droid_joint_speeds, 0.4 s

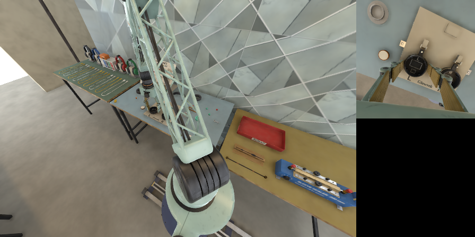R joints 35 46 113 0 21 41, 608 -404 47, 0 0 -100, -97 -25 0, 90. Torso joints 205. Base. Camera 20 143 792, 34 -57 -75, -86 -52 0

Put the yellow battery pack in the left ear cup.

[-0.05, -0.07, -0.09, 0.00, 0.15, -0.01, 0.49, 0.000, 0.000, 0.000, 0.000]
